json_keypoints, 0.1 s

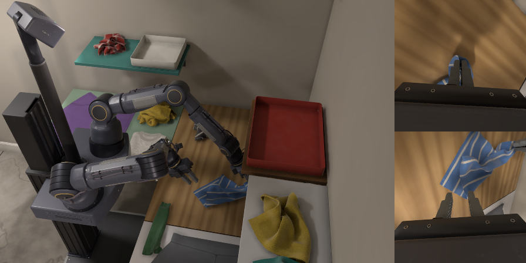R 464 73 845, 57 -3 -82, 82 -4 57, 30. L 714 140 821, 44 -2 -90, 40 -89 22, 2. Base. Camera 681 -927 2154, -13 70 -70, 99 16 -2
{"right": {"points": [395.5, 77.0, 943.0, 443.8, 74.1, 830.4, 484.6, 72.0, 859.1]}, "left": {"points": [661.5, 143.3, 928.9, 718.4, 130.6, 823.4, 709.5, 150.3, 818.6]}, "base": [0.0, 0.0, 0.000]}

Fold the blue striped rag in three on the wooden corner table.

{"right": {"points": [396.6, 77.7, 943.5, 444.5, 75.4, 830.7, 485.3, 72.0, 859.2]}, "left": {"points": [661.7, 146.1, 928.9, 718.9, 131.7, 823.7, 709.5, 153.2, 818.4]}, "base": [0.3, 0.0, 0.000]}
